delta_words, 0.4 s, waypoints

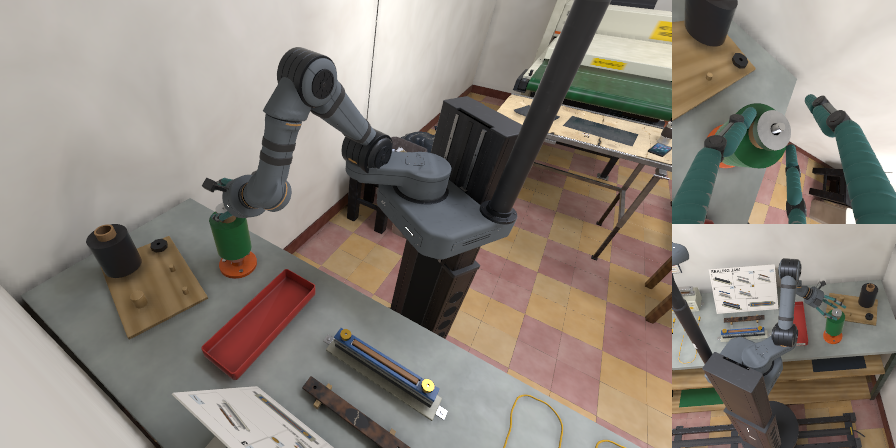R -295 594 759, -57 58 59, -40 -82 41, 78. Base. Camera 847, 2 66 75, 100 -3 0

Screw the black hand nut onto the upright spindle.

R left 2 up 52 near 10 tipnear 7 cw 4 close 8 B500500500
